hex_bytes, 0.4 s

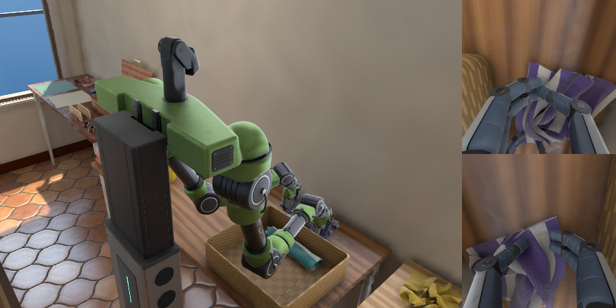R 395 1097 1269, 9 99 8, -75 12 -65, 31, tips 0 -25 146, 12 24 146, -12 24 147. L 280 1070 1415, 0 100 0, 76 0 65, 0, tips 0 3 139, 12 -4 143, -12 -4 143. Base. Camera 1920, 0 48 88, 100 -1 0

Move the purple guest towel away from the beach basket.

7FB7FC7F3800800800BE68008008008008008008008008008037F17FD800800800FFF8008158348007E882C8007ED82C800800800
